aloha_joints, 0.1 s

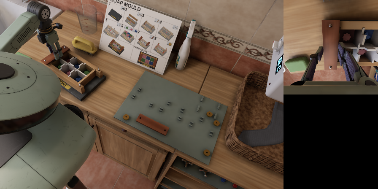R joints -105 106 76 95 72 102 8, 514 413 91, 1 0 -100, -3 -100 0, 43. Torso joints 602. Base. Camera 71 -371 911, 50 27 -82, 56 -82 7
[-1.837, 1.858, 1.324, 1.652, 1.254, 1.773, 0.144, 0.36, 0.602, 0.000, 0.000, 0.000]

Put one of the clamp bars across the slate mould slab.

[-1.832, 1.855, 1.334, 1.652, 1.260, 1.771, 0.143, 0.28, 0.602, 0.000, 0.000, -0.001]
